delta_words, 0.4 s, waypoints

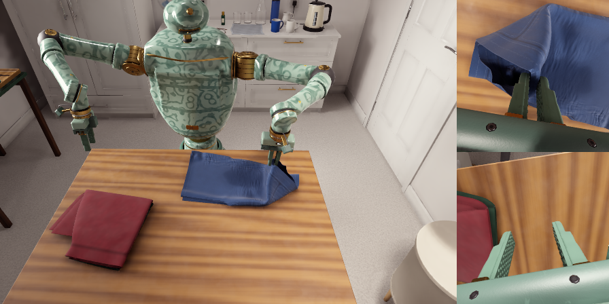R -540 713 898, -2 99 -14, -10 14 99, 51. L 165 721 803, -6 100 1, -100 -6 7, 11. Base. Camera 866, 0 64 77, 100 0 0

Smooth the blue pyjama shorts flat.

R right 0 L right 13 down 14 near 1 tipleft 2 close 4 B500500500
